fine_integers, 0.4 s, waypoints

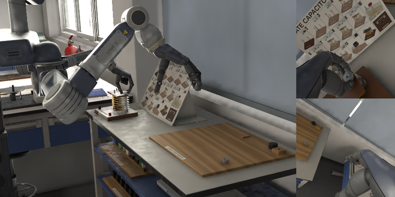R 400 -490 360, 0 0 -100, 97 -26 0, 96, tips 15 -12 123, 21 106 124, 4 106 125, -13 107 122, -28 104 102. L 578 489 135, 0 0 -100, -99 13 0, 18, tips 18 -30 124, 24 -64 125, 6 -63 124, -10 -43 56, -22 -42 51. Base. Camera -169 -1663 651, 37 90 -24, 92 -39 -5
40049,-48972,35997,24899,19121,-47,9600,1496,-1207,12305,2109,10567,12423,396,10634,12532,-1253,10670,12162,-2814,10437,10222,57808,48861,13478,20736,-23593,-14,1806,1810,-3037,12386,2439,-6436,12524,581,-6252,12408,-1003,-4301,5554,-2186,-4213,5096,0,0,0

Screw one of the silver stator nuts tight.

40081,-49005,35973,24905,19125,-37,9600,1492,-1200,12307,2112,10562,12425,393,10631,12533,-1256,10666,12164,-2815,10434,10224,57905,48740,13502,20682,-23650,-27,299,1110,-6037,11086,2159,-4781,11936,591,-5176,11914,-1014,-4325,5515,-2117,-4132,5179,2,2,2
